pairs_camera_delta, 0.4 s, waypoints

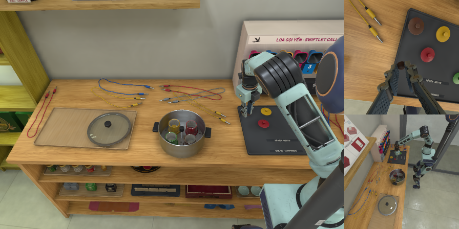R 355 -14 1179, 18 60 78, 85 -49 18, 16. Base. Camera 1006, -3 -68 -73

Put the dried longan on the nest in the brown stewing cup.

position x=-144 y=+33 z=-43 rotation rx=-2.7 ry=-3.4 rz=+3.3 grip=-1 | base forward=+0 left=+0 turn_left=+0.0
